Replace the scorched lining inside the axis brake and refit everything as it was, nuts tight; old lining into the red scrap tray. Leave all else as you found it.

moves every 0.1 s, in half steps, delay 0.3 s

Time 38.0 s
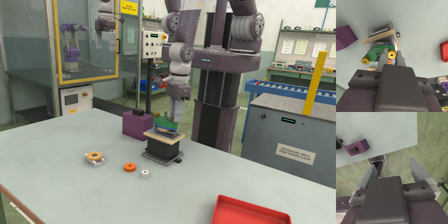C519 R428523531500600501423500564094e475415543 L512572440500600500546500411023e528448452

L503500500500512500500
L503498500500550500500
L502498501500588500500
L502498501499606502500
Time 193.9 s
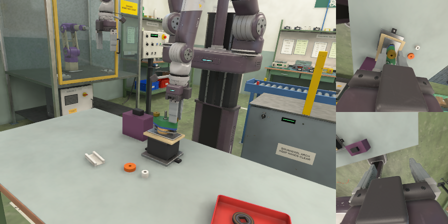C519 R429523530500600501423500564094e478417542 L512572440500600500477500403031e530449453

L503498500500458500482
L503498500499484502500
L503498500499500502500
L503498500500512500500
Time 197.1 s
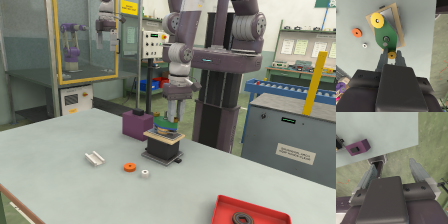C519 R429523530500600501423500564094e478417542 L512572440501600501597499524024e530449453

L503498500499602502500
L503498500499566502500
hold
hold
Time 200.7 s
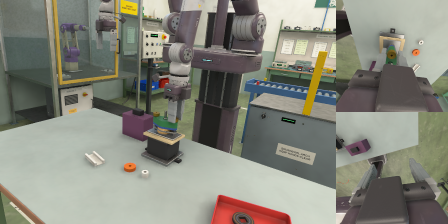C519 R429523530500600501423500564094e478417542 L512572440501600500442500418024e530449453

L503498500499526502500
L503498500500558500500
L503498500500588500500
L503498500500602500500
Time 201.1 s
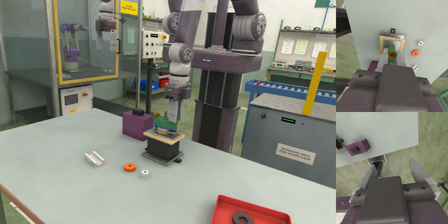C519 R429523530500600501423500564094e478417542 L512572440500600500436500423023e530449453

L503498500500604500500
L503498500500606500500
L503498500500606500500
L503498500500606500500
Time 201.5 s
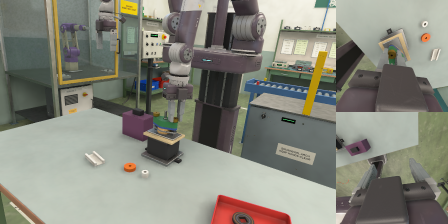C519 R429523530500600501423500564094e478417542 L512572440500600500401500484023e530449453

L503498500498606499500
L503498500498606499500
L503498500498606499500
L503498500497606500500
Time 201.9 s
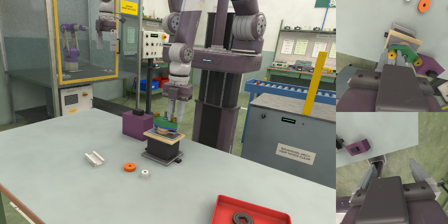C519 R429523530500600501423500564094e478417542 L512572440500600500420500560023e530449453

L503498500497606500500
L503498500497608500500
L503498500497606500500
L503498500497606500500
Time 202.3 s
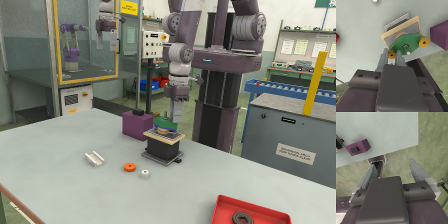C519 R429523530500600501423500564094e478417542 L512572440500600501487499599023e530449452

L503498500497608500500
L503498500497606500500
L503498500497606500500
L503498500497608500500
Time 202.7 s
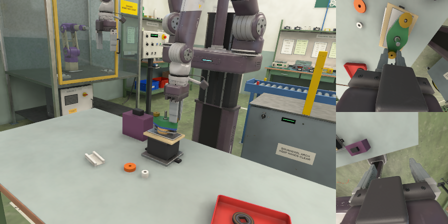C519 R429523530500600501423500564094e478417542 L512572440500600501562499579023e530449452

L503498500499608502500
L503498500499608502500
L503498500499608502500
L503498500499608502500
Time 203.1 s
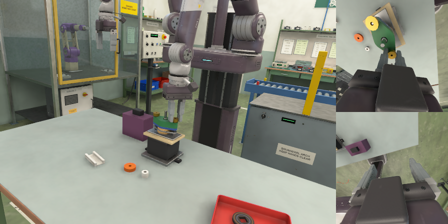C519 R429523530500600501423500564094e478417542 L512572440500600500599500511023e530449452

L503498500499602502500
L503498500500564500500
L503498500500526500500
hold
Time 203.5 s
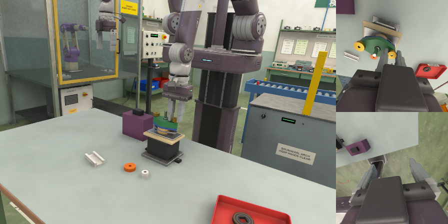C519 R429523530500600501423500564094e478417542 L512573440500600500579500439023e530449453

hold
L503498500499506502513
hold
hold
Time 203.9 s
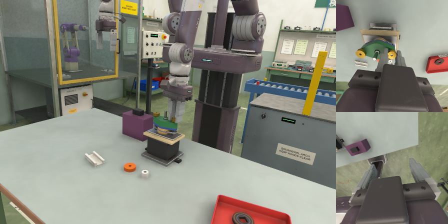C519 R429523530500600501423500564094e478417542 L512573440500600501573500432023e530449452

hold
L502498501500498500500
L502496501500490500500
L503492500500478500500
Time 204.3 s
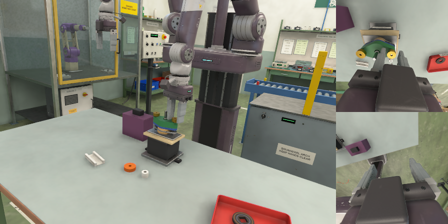C519 R429523530500600501423500564094e478417542 L512572440500600500571500430036e530449453

L503486500500458500500
L502480501500438500500
L502476501500418500500
L502474501502406501500
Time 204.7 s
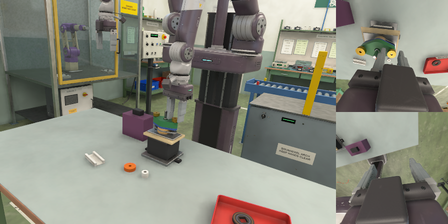C519 R429523530500600501423500564094e478417542 L512571440500600500583500444036e531447453

L502476501502404501500
L499476504501402498500
L495480506501400498500
L491484508500400500500
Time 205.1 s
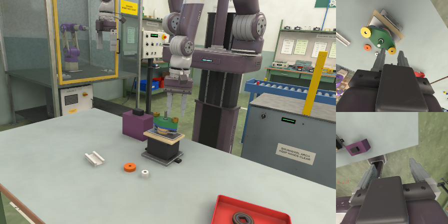C519 R429523530500600501423500564094e478417542 L512566440499600500600501507036e533443455

L487490510502402501500
L486492512502404501500
L485496513500402500500
L480498515500400500500
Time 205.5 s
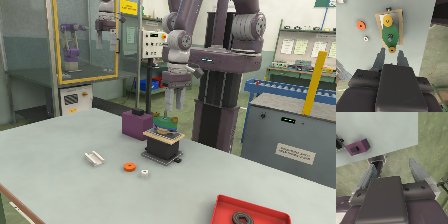C519 R429523530500600501423500564094e478417542 L509562442500600500568500574036e532441457

L479500517502400501500
L479498517502400501500
L480498515502402501500
L480498515502400501500
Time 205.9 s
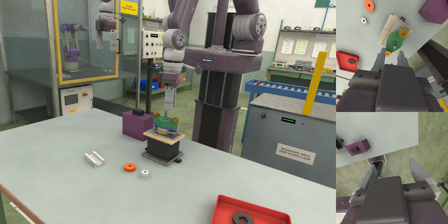C519 R429523530500600501423500564094e478417542 L505562445500600500500500600036e530441459

L479498517502400501500
L480500515500400500500
L482502514500400500500
L485504513500400503500
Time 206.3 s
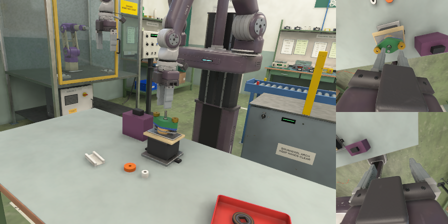C519 R429523530500600501423500564094e478417542 L500562448500600500432500573036e528442462

L489508511500400503500
L491512508502402501500
L493514505502402501500
L498518503502402501500
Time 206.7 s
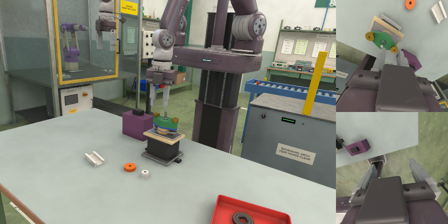C519 R429523530500600501423500564094e478417542 L496563451500600500400500507036e525444464

L500524503500400500500
L502524501500402500500
L503520500499414502500
L503518500499428502500
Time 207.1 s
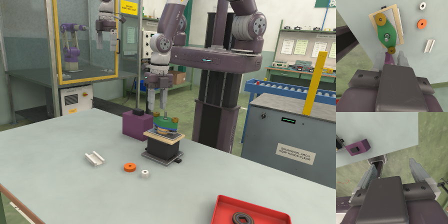C519 R429523530500600501423500564094e478417542 L495568452501600500423501437036e523448464

L504514501502448501500
L503506500502470501477
L503502500499486502500
hold
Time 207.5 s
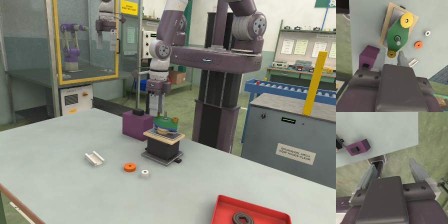C519 R429523530500600501423500564094e478417542 L495572452500600500466500406036e521451463

hold
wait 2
L503498500500512500500
L503498500500528500500
L503498500500560500500
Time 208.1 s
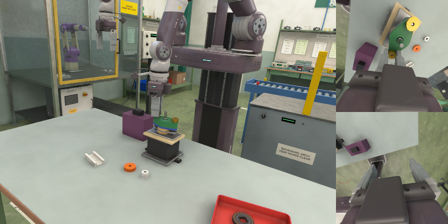C519 R429523530500600501423500564094e478417542 L495573452500600500472500404022e521451463

L503498500500590500500
L501498498499602502500
L501498498499604502500
L501498498497606500500
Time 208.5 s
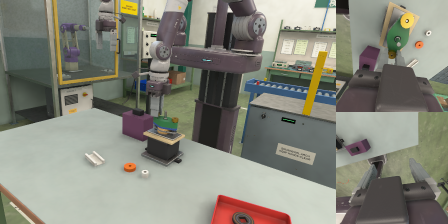C519 R429523530500600501423500564094e478417542 L495573452500600500443500418022e521451463

L501498498497606500500
L501498498499606502500
L501498498499606502500
L501498498497606500500
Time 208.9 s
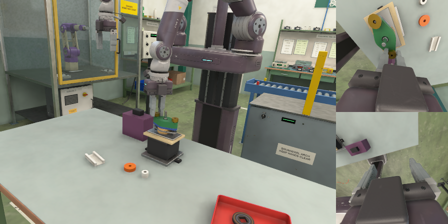C519 R429523530500600501423500564094e478417542 L495573452500600500402500481022e521451463

L501498498497606500500
L501498498497608500500
L501498498497608500500
L501498498497606500500
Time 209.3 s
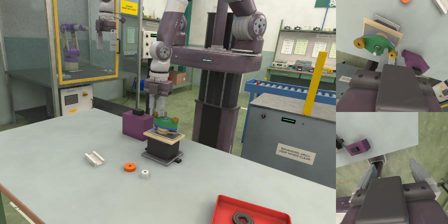C519 R429523530500600501423500564094e478417542 L495573452500600501417500555022e521451463

L501498498497606500500
L501498498497608500500
L501498498497608500500
L501498498497610500500
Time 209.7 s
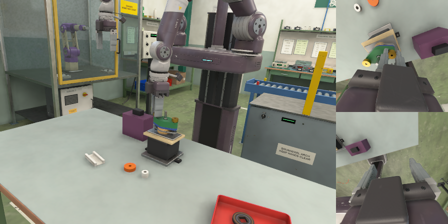C519 R429523530500600501423500564094e478417542 L495573452500600501480499598022e521451463

L500498500499602502500
L500498500499566502500
L501498498499528502500
hold
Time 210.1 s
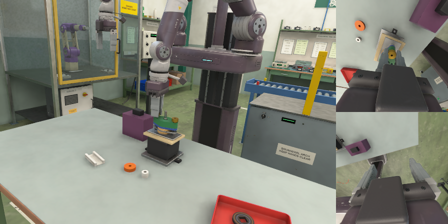C519 R429523530500600501423500564094e478417542 L495573452500600500554499584022e521452463

hold
L501498498499548502500
L501498498499584502500
L501498498499564502500
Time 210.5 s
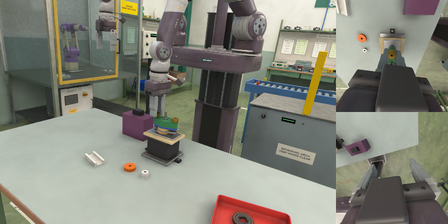C519 R429523530500600501423500564094e478417542 L495573452500600500568499573022e521452463

hold
hold
hold
L500498500497506500513
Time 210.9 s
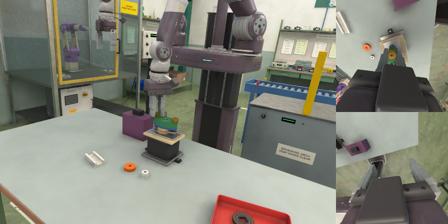C519 R429523530500600501423500564094e478417542 L495573452500600501590500543023e521452463

hold
L500498500500506500500
L504498501
L504492501
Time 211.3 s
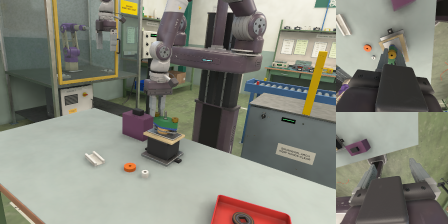C519 R429523530500600501423500564094e478417542 L495573452500600500591500541035e521451463

L504482501
L504466495
L501448486500502500500
L498450463500506500509
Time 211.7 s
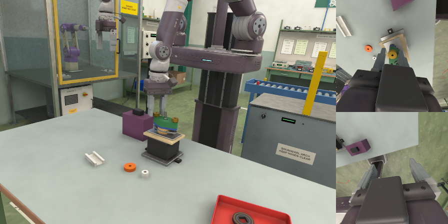C519 R429523530500600501423500564094e478417542 L495572452500600500592500540036e522450463

L494470429500510500500
L492496407500514500500
L491514401500516500500
L492530407500514500500
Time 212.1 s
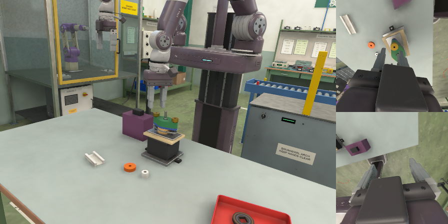C519 R429523530500600501423500564094e478417542 L494562446500600500593500537045e526445460

L493548415497514500500
L494562427497516500500
L497574436497516500500
L498584448499516502500
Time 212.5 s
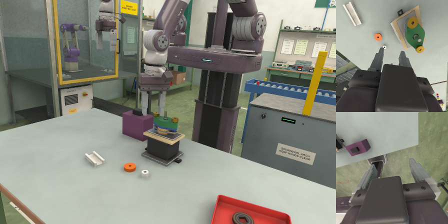C519 R429523530500600501423500564094e478417542 L491567425500600501596499526045e525455448

L498590460499516502500
L497590475496514502500
L500582487496512502500
L501566496499510502500
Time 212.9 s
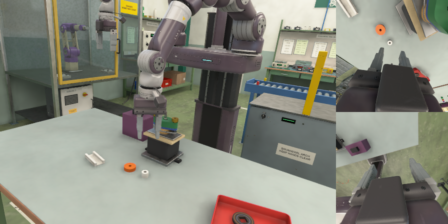C519 R429523530500600501423500564094e478417542 L490584412501600501599499514045e523475440

L503546500499506502500
L502524501499504502500
L502508501
hold
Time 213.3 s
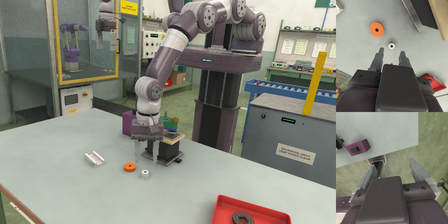C519 R429523530500600501423500564094e478417542 L490600409501600501600499506045e523489438

hold
hold
hold
L502508501
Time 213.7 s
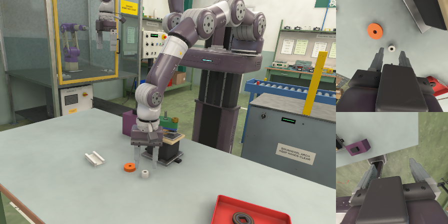C519 R429523530500600501423500564094e478417542 L490602409500600500600500504045e523490438

L502518501
L500526503
L500532503
L500528503
L502520501499500502500
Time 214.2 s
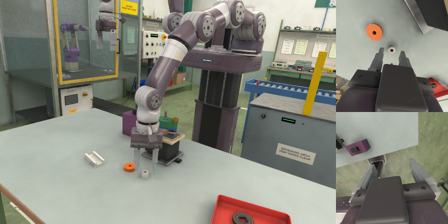C519 R429523530500600501423500564094e478417542 L489605410500600500600500504045e523494439

L502510501
hold
hold
L504498501500500500472
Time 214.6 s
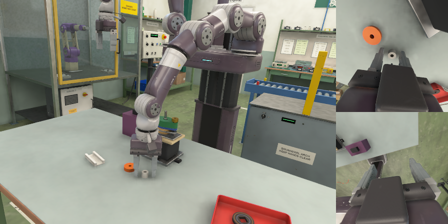C519 R429523530500600501423500564094e478417542 L489610410500600500600500504045e523499439

hold
hold
hold
hold
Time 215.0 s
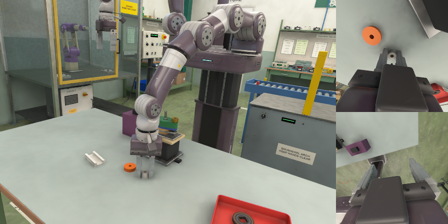C519 R429523530500600501423500564094e478417542 L489610410500600500600500504021e523499439

L502498501500500500495
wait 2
L502486501
L503470500500498500500
L503444500500490500500
L502424501500480500500
L503410502500472500500
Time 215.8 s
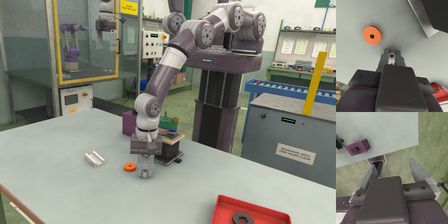C519 R429523530500600501423500564094e478417542 L489608410500600500600500505021e523496439

L503402505501466498500
L507400513503464500500
L511406524503464500500
L517412536501464498500
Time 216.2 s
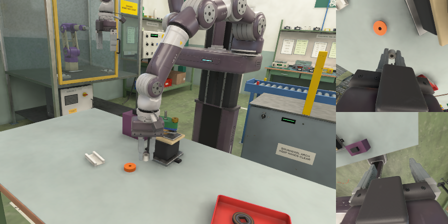C519 R429523530500600501423500564094e478417542 L489589410500600499597501525021e523478439

L521420547501464498500
L524426560501464498500
L528438568503464500500
L532456576503464500500
